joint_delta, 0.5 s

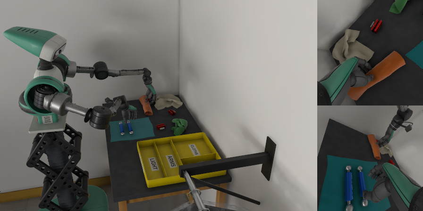R joints 75 29 -96 101 56 -45 28, 434 62 80, -1 0 -100, 57 82 0, 45, tips 15 17 124, 21 77 125, 4 77 125, -12 77 121, -27 80 109. L joints 71 16 -19 15 26 -77 -13, 598 342 59, -51 1 -86, -86 4 51, 16, tips 15 -51 122, 21 -81 126, 4 -81 125, -13 -79 122, -27 -81 109. Torso joints 345. Base. Camera 329 -1633 1069, 16 87 -47, 98 -19 -3

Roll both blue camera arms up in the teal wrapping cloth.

R501500500500501499500501t500500500i500500500m500500500r500500500l500500500 L482519487576517448519494t501499500i500506500m500503500r500503500l500502500 B500500500
